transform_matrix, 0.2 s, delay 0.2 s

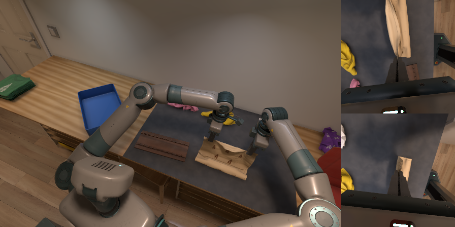R 597 -352 1060, 0 0 -100, -99 -15 0, 3. L 567 -165 1059, 0 1 -100, -99 -14 0, 3. Base. Camera -1 -242 1820, 59 33 -74, 52 -85 3
right matrix: 0.147 -0.989 0.002 0.597 -0.989 -0.147 0.002 -0.352 -0.002 -0.002 -1.000 1.060; gripper: 0.003
left matrix: 0.142 -0.990 0.003 0.567 -0.990 -0.142 0.011 -0.165 -0.010 -0.005 -1.000 1.059; gripper: 0.003
base: 0.000 0.000 0.000

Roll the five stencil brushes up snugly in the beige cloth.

right matrix: 0.147 -0.989 -0.002 0.547 -0.989 -0.147 0.002 -0.359 -0.002 0.002 -1.000 1.052; gripper: 0.005
left matrix: 0.142 -0.990 -0.001 0.517 -0.990 -0.142 0.009 -0.172 -0.009 -0.001 -1.000 1.051; gripper: 0.005
